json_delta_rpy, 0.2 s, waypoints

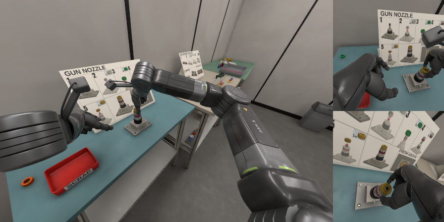R 590 -161 114, 0 1 -100, 99 -12 -1, 23, tips 15 20 125, 15 73 125, 6 43 74, -10 40 65, -22 40 58. L 499 -14 157, 30 -60 -74, -89 -45 0, 35, tips 15 -12 124, 15 -81 125, 6 -44 74, -10 -41 66, -22 -39 59. Base. Camera 152 -47 436, 68 -44 -59, -49 -87 8

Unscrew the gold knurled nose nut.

{"right": {"position": {"x": 0.4, "y": 0.8, "z": 0.7}, "rotation": {"roll": -0.3, "pitch": -0.1, "yaw": -29.5}, "grip": 0.15, "thumb": {"thumb_x": 0.0, "thumb_y": 5.9, "thumb_z": 0.0}, "index": {"index_x": 0.0, "index_y": -5.8, "index_z": 0.3}, "middle": {"middle_x": 0.0, "middle_y": 0.1, "middle_z": 0.2}, "ring": {"ring_x": 0.0, "ring_y": 0.0, "ring_z": 1.2}, "little": {"little_x": 1.0, "little_y": -1.0, "little_z": 2.4}}, "left": {"position": {"x": -0.2, "y": 0.5, "z": 0.3}, "thumb": {"thumb_x": 0.0, "thumb_y": 0.1, "thumb_z": 0.0}, "index": {"index_x": 0.3, "index_y": 0.1, "index_z": -0.3}, "middle": {"middle_x": 0.0, "middle_y": 0.0, "middle_z": -0.7}, "ring": {"ring_x": 0.0, "ring_y": 0.4, "ring_z": -0.4}, "little": {"little_x": 0.3, "little_y": 0.0, "little_z": 0.3}}, "base": {"forward": 0.1, "left": 0.0, "turn_left": 0.0}}
